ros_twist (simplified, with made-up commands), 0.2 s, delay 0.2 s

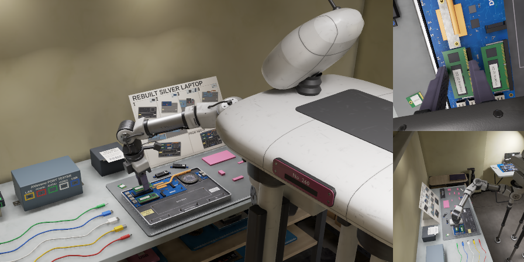R 819 54 51, -1 -21 -98, -100 7 0, 29. Base. Camera -446 740 962, 73 -53 -44, -59 -81 0

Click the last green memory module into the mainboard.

twist: {linear: {x: 0.000, y: 0.002, z: -0.023}, angular: {x: 0.00, y: 0.00, z: 0.00}}
gripper: {position: 0.000}
cmd_vel: {linear: {x: 0.000, y: 0.000}, angular: {z: 0.00}}
